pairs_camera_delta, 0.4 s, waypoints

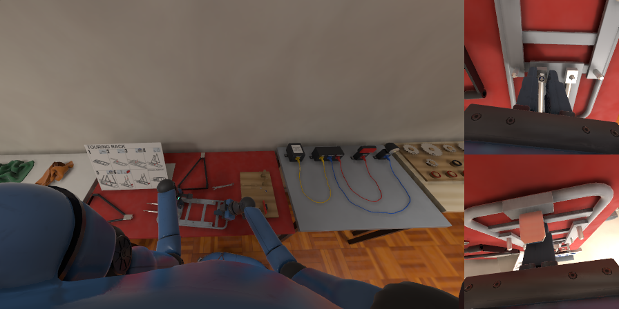R -84 326 862, -70 40 60, -9 78 -62, 0. L -299 287 878, 0 62 79, -24 76 -60, 16. Base. Camera 902, 0 -62 -78

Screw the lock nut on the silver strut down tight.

R: position x=+0 y=+4 z=+6 rotation rx=-0.1 ry=+0.5 rz=-0.3 grip=+1 | L: position x=-1 y=+0 z=+1 rotation rx=-0.1 ry=-32.5 rz=-41.7 | base forward=+0 left=+0 turn_left=+0.0
